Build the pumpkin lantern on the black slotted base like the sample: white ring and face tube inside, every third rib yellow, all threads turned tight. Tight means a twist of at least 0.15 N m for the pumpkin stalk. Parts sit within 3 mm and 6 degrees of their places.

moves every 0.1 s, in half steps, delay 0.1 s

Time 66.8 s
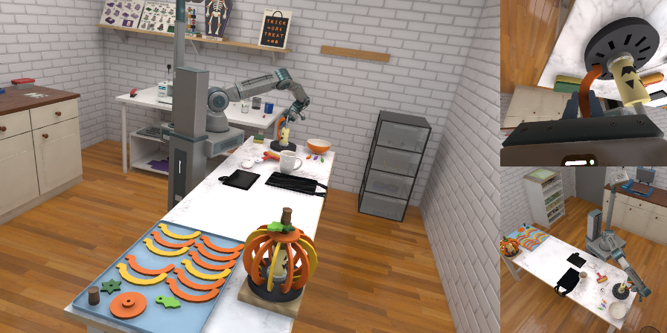C523 R565665802443577471538494408019e555581753

R500510500
R501510498
R500508500
R500508500
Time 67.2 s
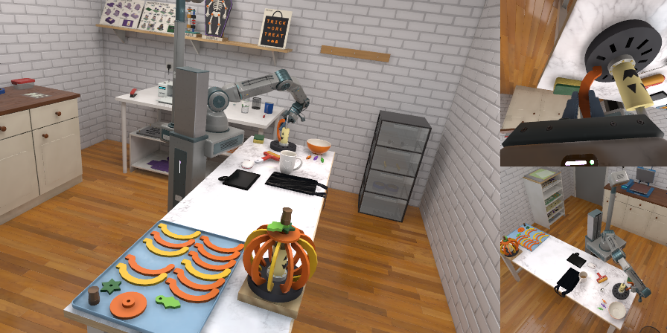C523 R565668802443577471538494408019e555582753

R500508500
R500510500
R500510500
R500510500
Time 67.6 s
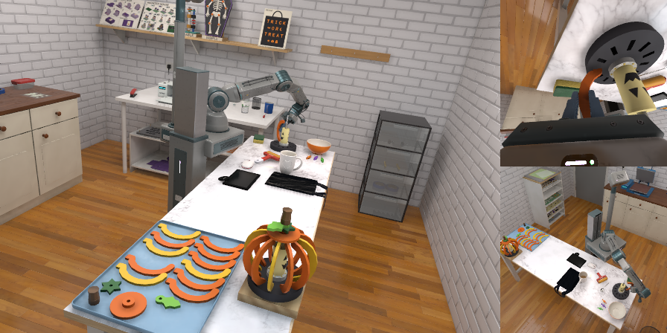C523 R565669802443577471538494408019e555584753

hold
R500500500
hold
hold
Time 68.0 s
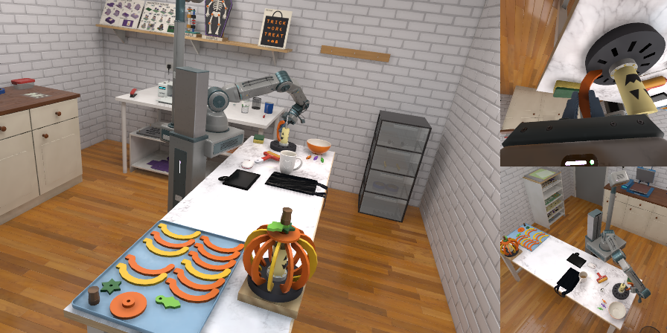C523 R565670802443577471538494408019e555584754

hold
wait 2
R500500500500500500514
hold
hold
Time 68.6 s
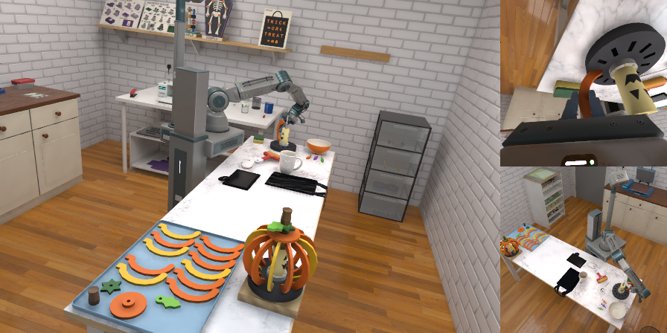C523 R565670802443577471538494408033e555584754

hold
hold
R510496507
R526490520
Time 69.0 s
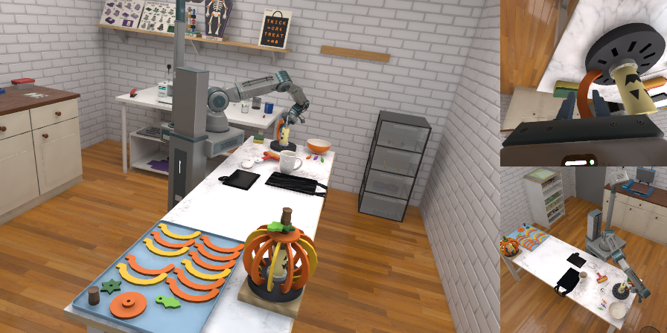C523 R565670802443577471538494408033e555584754

R546486515499502498500
R562484495497504495500
R570486466491510489500
R572488443484516483500
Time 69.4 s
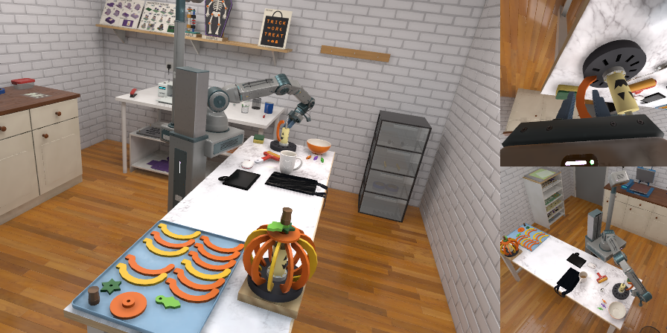C523 R576667803444578471536491407033e555589757

R563488431481520478500
R550488427482522476500
R536490423479522478500
R525490418479522478500
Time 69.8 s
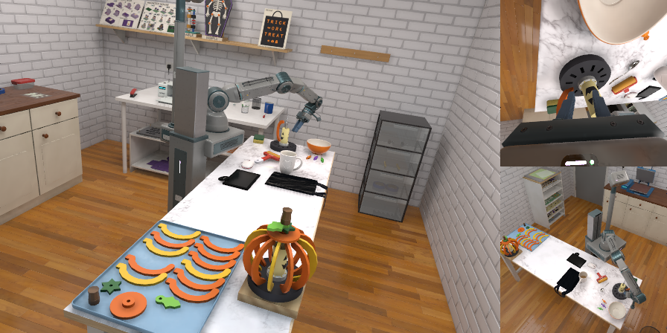C523 R589665788452582468518474405033e556586752

R518490416479522478500
R510488413480522476500
R505490416480522476500
R501488417479522478500
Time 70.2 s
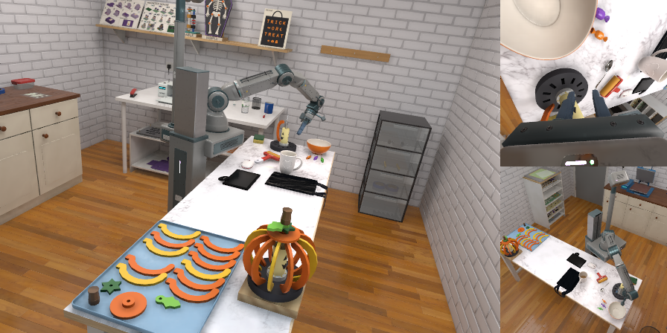C523 R593663770461584463497458409033e555574743

R497488414479522478500
R495490413479522478500
R493490415479522478500
R492488417479522478500
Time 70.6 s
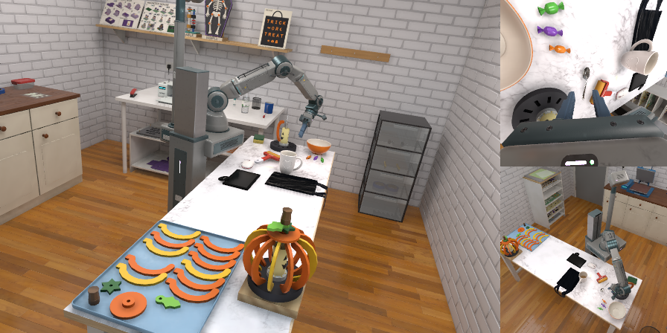C523 R592661751469584456474448419033e550562737

R492488417479522478500e478462475
R491488414479522478500
R491488414479522478500
R490488416479522478500
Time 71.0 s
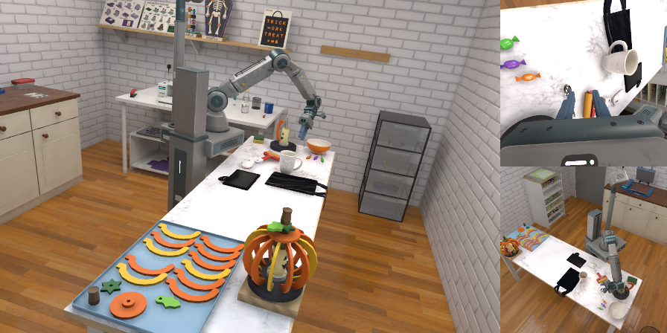C523 R590658732475582448452443433033e545554732

R490488416479522478500
R489488414479522478500
R489486414479522478500
R488488416479522478500
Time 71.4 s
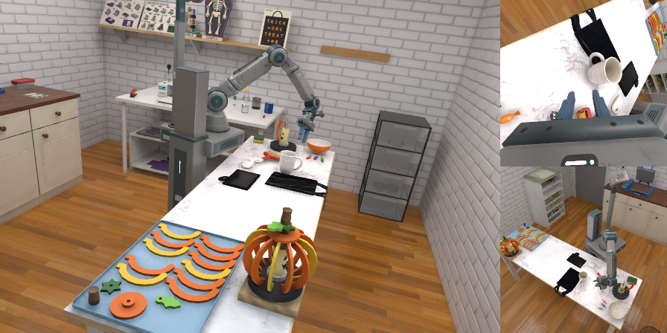C523 R588656714479577440432444452033e541548730

R488488416479522478500
R488488416479522478500
R487490415479522478500
R485490415479522478500
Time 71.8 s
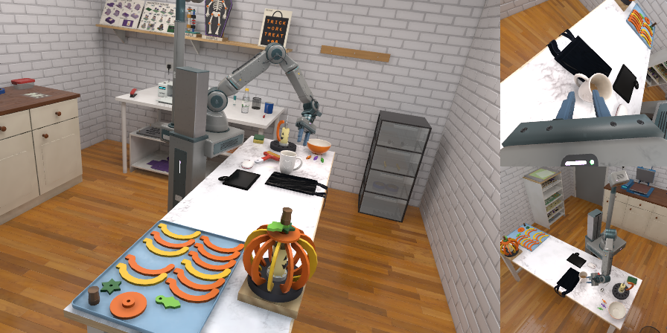C523 R586653695481571432417452473033e539546728

R484492417479520478500
R482494416479520478500
R479498411481520480500e505504481
R477502406484518483500
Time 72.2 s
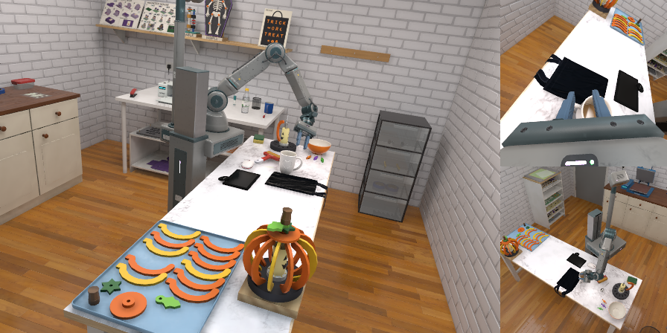C523 R582652677481563425407464493033e538545726

R478504417489512487500
R482504439494506492500
R489502466
hold
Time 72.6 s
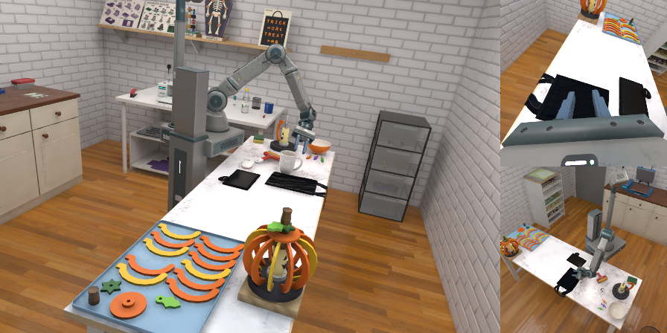C523 R578652661480560422404472503033e540546722

hold
hold
R500500500
hold
hold
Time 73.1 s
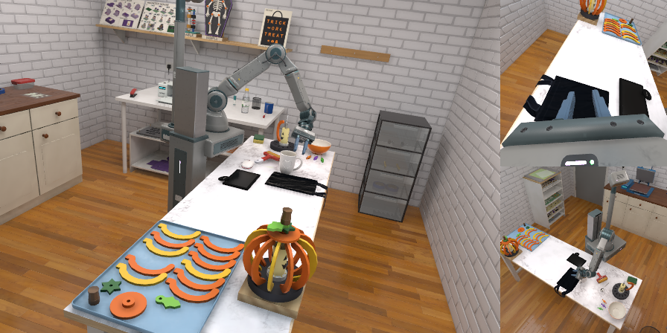C523 R578653660480560422404472503033e540546721

hold
B497500500
B491500500
B484500500
B476500500
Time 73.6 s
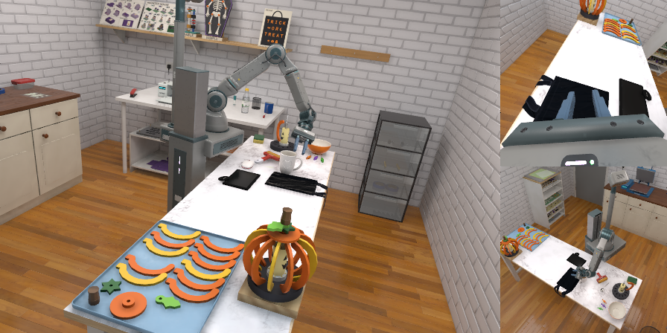C523 R577653659480560422404472503033e539546720

B467500501
B460500501
B454500501
B448500501
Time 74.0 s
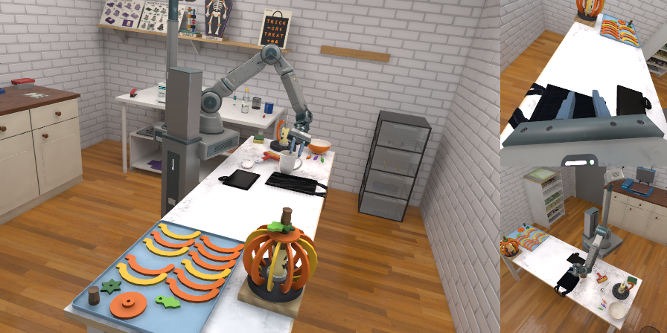C523 R570653647480560422404472503033e532546708

B443500501
B439500501
B435500501
B432500501
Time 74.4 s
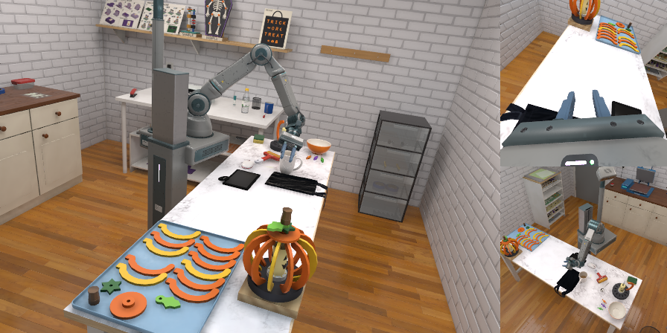C523 R557653627480560422404472503033e519546688

B429500500
B428500500
B428500500
B430500500
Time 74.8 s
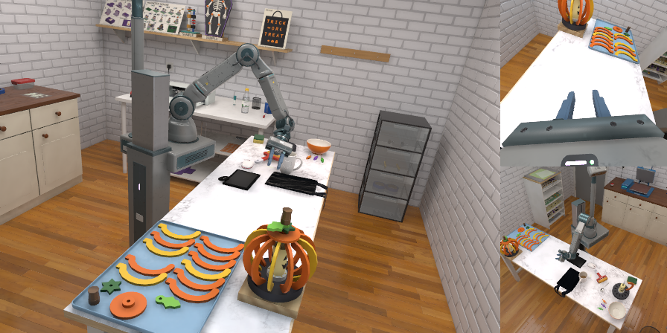C523 R541653601480560422404472503033e502546663

B431500500
B433500500
B436500500
B441500500
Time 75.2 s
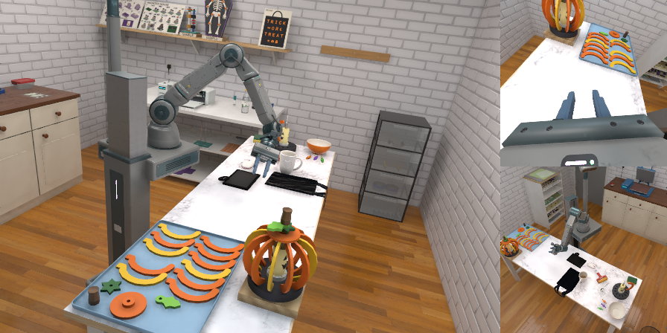C523 R525653576480560422404472503033e486546637

B446500500
B452500500
B458500500
B464500501
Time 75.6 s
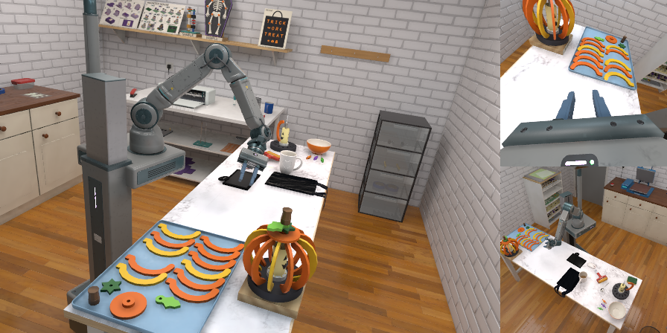C523 R512653556480560422404472503033e473546617

B471500501
B479500500
B487500500
B495500499
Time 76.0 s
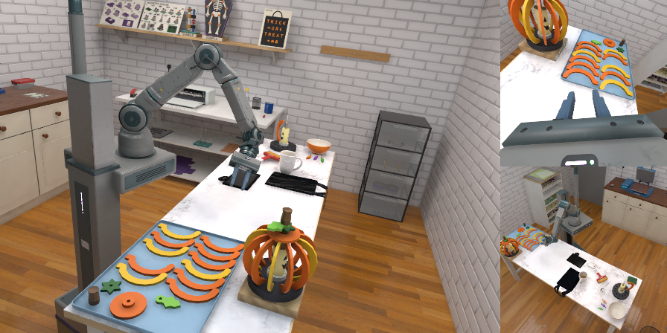C523 R505653545480560422404472503033e466546606

B503500495
B510500486
B517499475
B523499465
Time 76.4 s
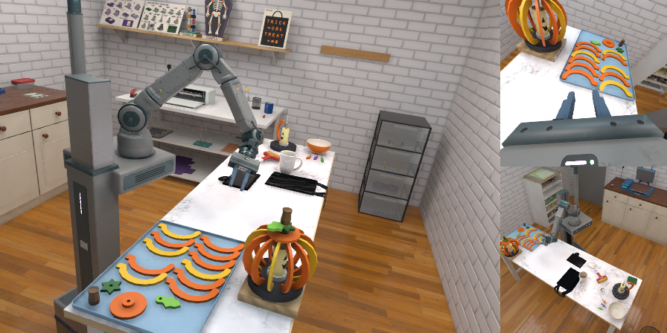C523 R505653544480560423404472504033e467546605

R501500498 B530499457
B535498450
R500500500 B541497442
B545497437
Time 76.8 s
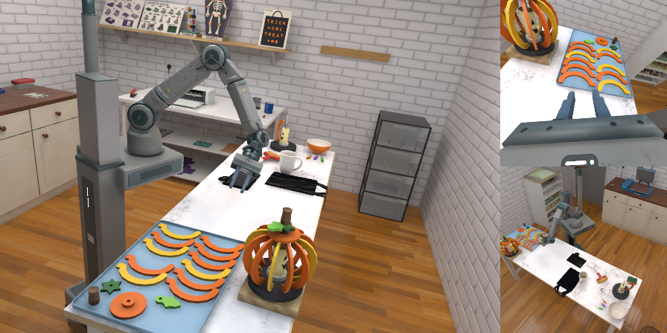C523 R505652540470560426405472515033e475546605

R500500500 B549497433
B552496428
B555496423
B557495421
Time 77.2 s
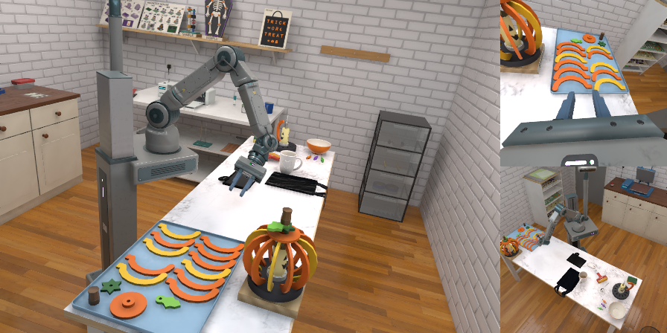C523 R504652533456560433410472535033e489546604

R500500500 B558495420
B558495420
B557495423
B556496424
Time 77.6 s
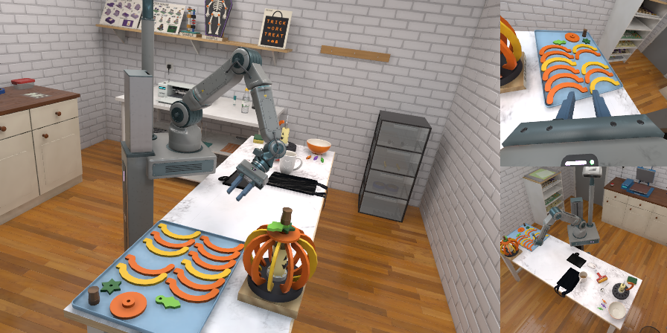C523 R502652526440560446422472555033e504546598

B554496427
B551496430
B547496434
B542497442
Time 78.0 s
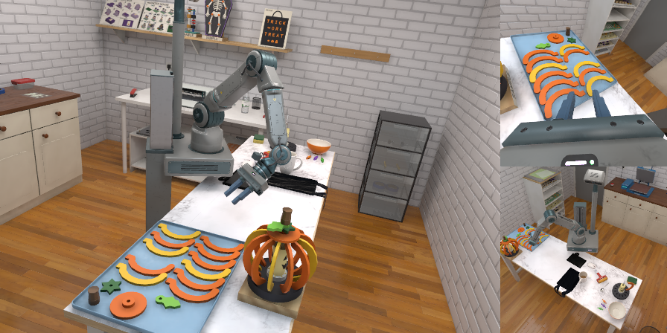C523 R499652520430560461436472572033e518546590

R500500500 B537497451
B532498458
R500500500 B526498465
B519498475
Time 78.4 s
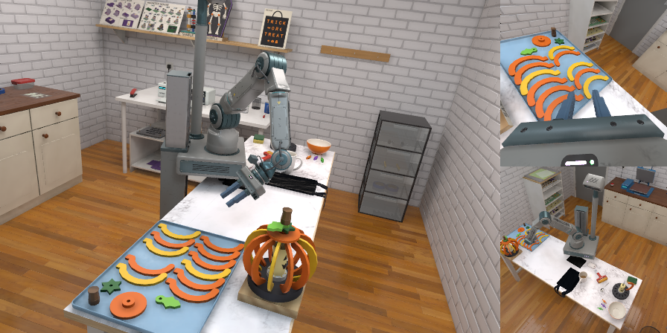C523 R496653516424560473449472581033e525546582

R500500500 B513499484
R502500501 B506499493
hold
hold
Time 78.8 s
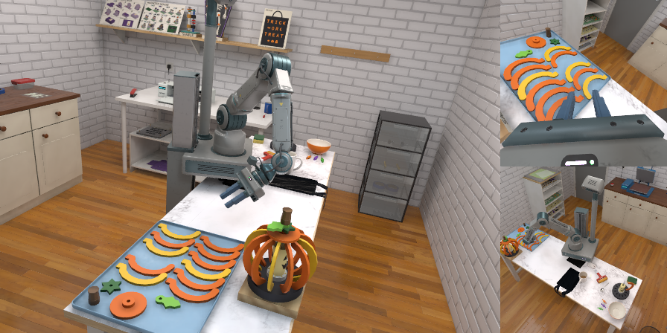C523 R496653515423560477453472584033e529546579

hold
hold
R479512486498502501500 B500500500
R457526469494504500500
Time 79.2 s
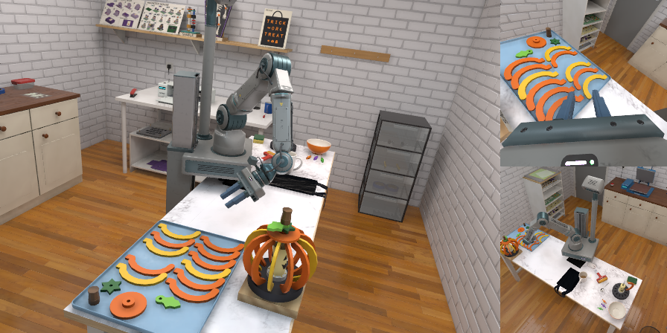C523 R496653515423560477453472584033e529546579

R436538453487506501500
R425544443481510501500
R421548440479510502500
R419548440479510502500
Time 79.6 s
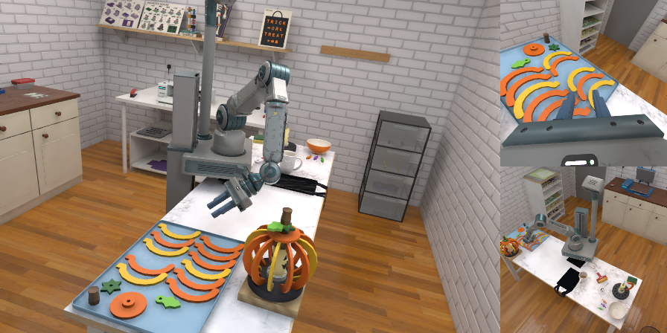C523 R484660506422557476458479588033e528555571

R421548440479510502500
R423552443479510502500
R431558449481510501500
R444560457484508500500
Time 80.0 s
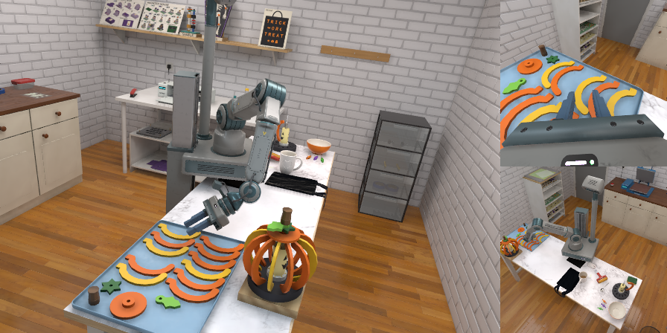C523 R467671493419552474466493594033e525570560

R466554474489504501500
R488546490e494542484
R500526500
hold
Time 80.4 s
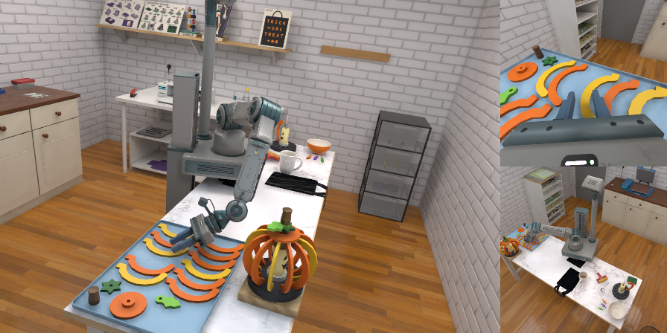C523 R459683487417550474470500595033e523583553

hold
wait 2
R500500500
R500504500
R500508500
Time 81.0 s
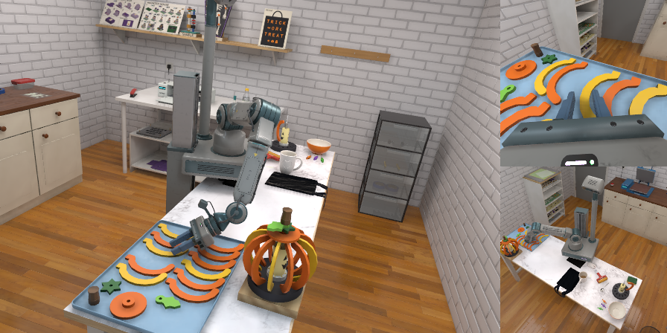C523 R459684487417550473469500595033e522584553

R500508500500502500500
R501508498
R500508500
R499508502500502500500
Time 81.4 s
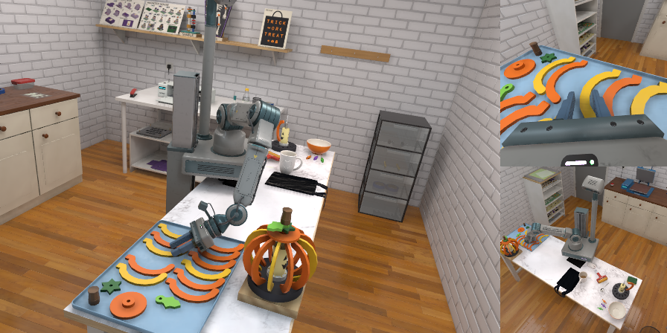C523 R459686487417550474470500595033e522586553

R500510500
R498510499
R498510499
R500508500
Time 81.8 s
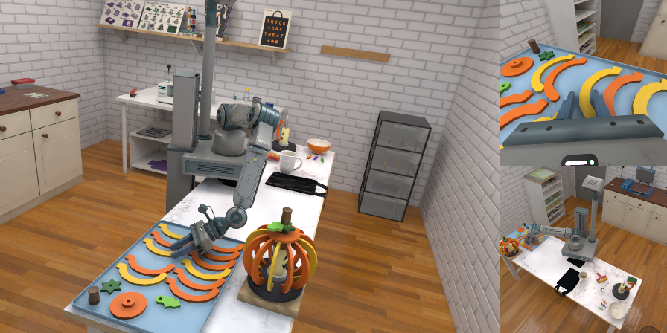C523 R459688487417550475471500596033e522588552

R500510500
R500500500
hold
hold
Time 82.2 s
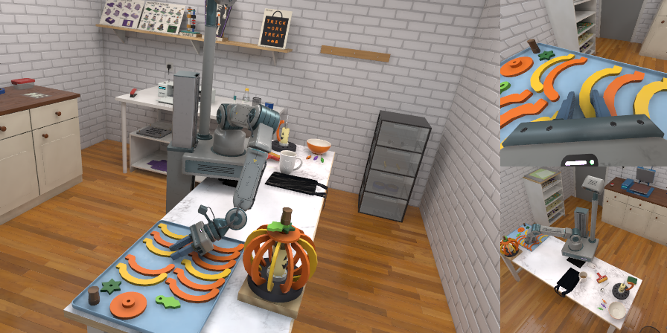C523 R459688487417549475471500596033e522588552

R499500502
hold
hold
R500500500500500500467
hold
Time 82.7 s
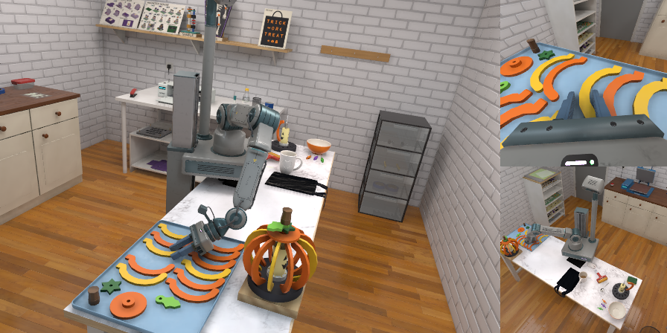C523 R459688487417550475471500596033e522588552

hold
hold
hold
hold
R501480502
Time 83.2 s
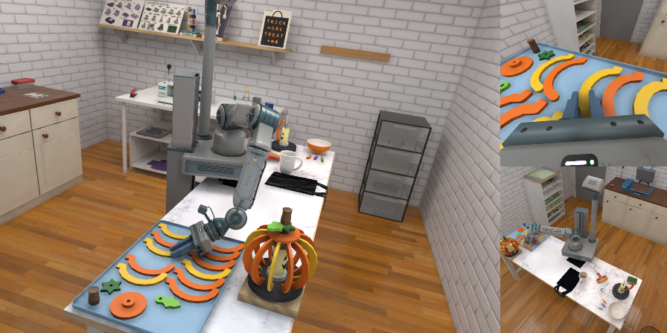C523 R458688487417550475471500596019e522588552

R505460504
R520450516501498498500
R539456532
R564460547502496499500
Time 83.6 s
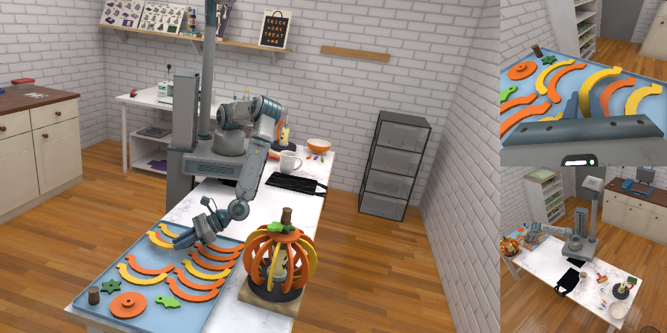C523 R461680489418551474470500595019e523581554

R579464558505492497500
R586466564506488493500
R585468566508486492500
R586470564510482493500e521430558
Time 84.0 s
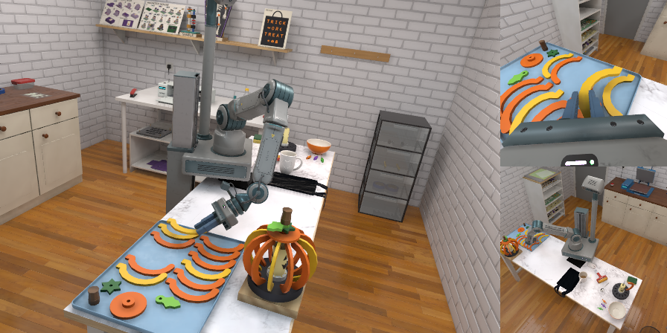C523 R478673502422554470463498593019e532568564

R588470564513478491500
R588472564513474489500
R588474564513474489500
R587474566515474490500
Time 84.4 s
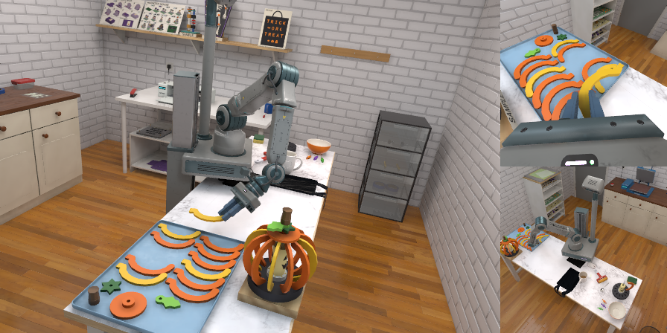C523 R497666516432563462447493584019e536553578

R587474568515474490500
R587474568515474490500
R589476569517474490500
R586476570517474490500
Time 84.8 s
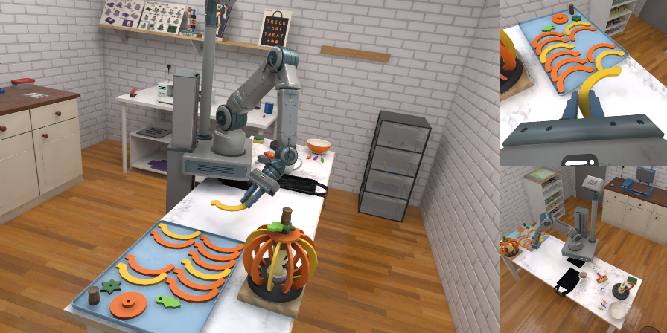C523 R516660531445572457430489571019e535541592

R583476573517472490500
R585476576515472490500
R584478578517474490500
R582478579517474490500
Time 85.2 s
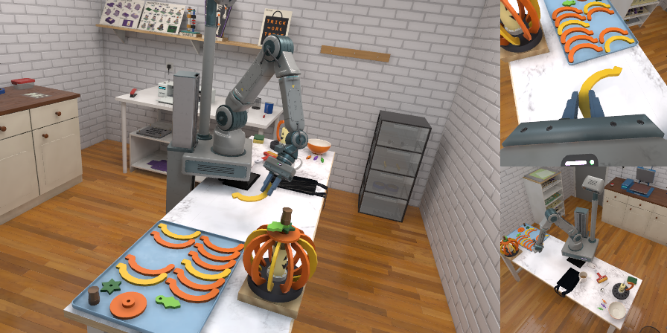C523 R534655548459580456416487553019e531531604

R577478582517474490500
R574478585517474492500
R573478589519472493500
R570480590519472493500
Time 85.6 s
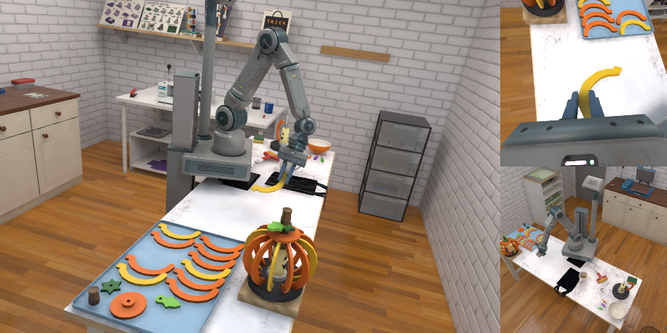C523 R551650566473588460407486534019e526526613

R565480593519474493500
R562480596519474493500
R560480598519474493500
R555482601518474495500
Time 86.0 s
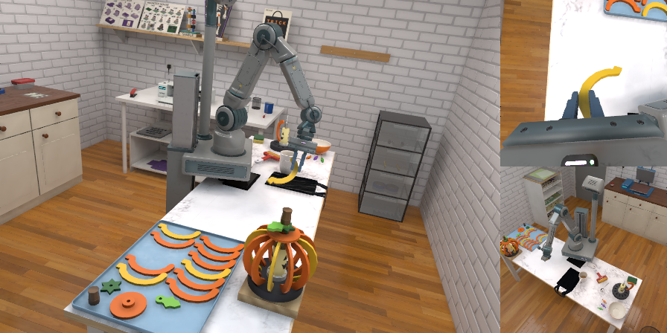C523 R564646587485593468401488512019e521522621

R554482603518472495500
R552482604518472495500
R547484607520474495500
R544484608520474495500e498498508
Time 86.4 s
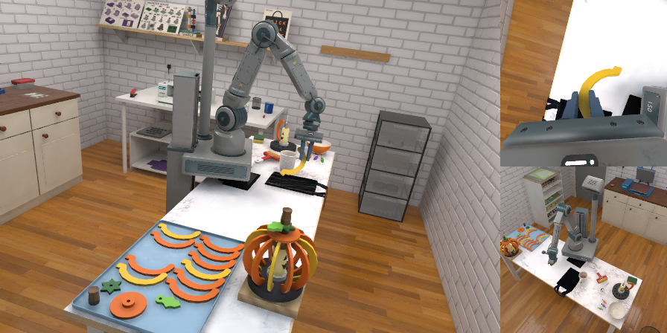C523 R575642609494597478401492490019e519520627

R542484608520474495500e501500504
R538486608520472495500
R537488612519472497500
R535488612518474497500
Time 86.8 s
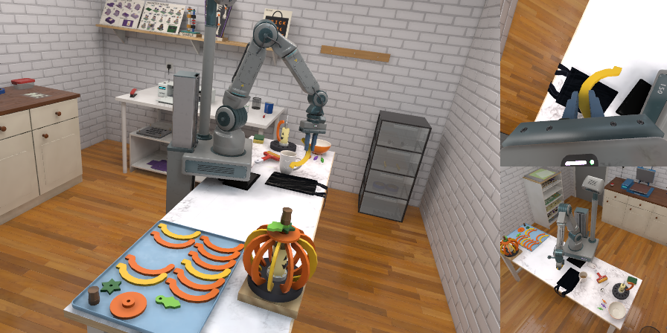C523 R584638633500600491405497469019e519520629

R531488613519474497500
R528488614519472497500
R526490613519472497500
R524492613519474497500
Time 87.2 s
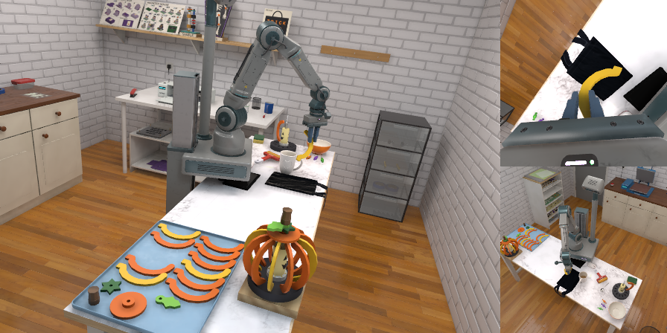C523 R590636658502600505413504451019e524521630

R522492614519474499500
R522494614519474499500
R519496616519474499500
R517498615519472499500
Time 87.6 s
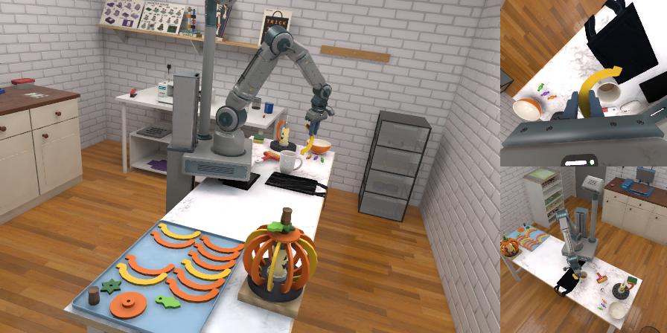C523 R595634683500598519424513436019e533525630

R513498616519472499500
R513500616521474500500
R511502615521474500500
R510506613518474501500
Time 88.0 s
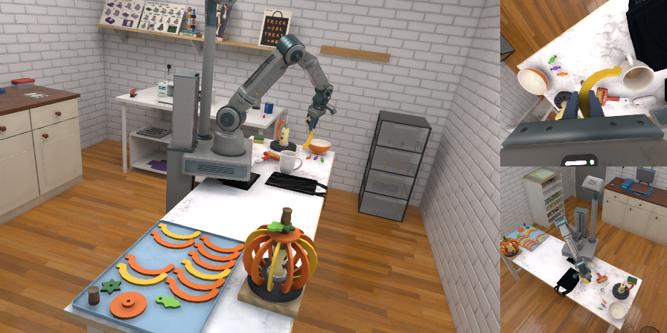C523 R597634708495594532439523424019e547533632

R507506614518472501500
R507508616518472501500
R505508614520474502500
R503508613520474504500
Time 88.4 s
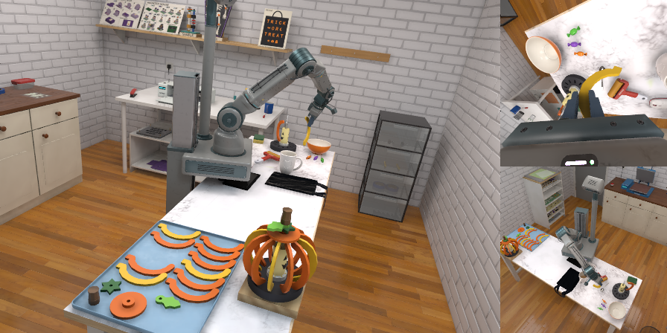C523 R599635733486589543455533417019e561545639

R501510613518474503500
R499512614518474503500
R497512613520474504500
R493512612518474503500
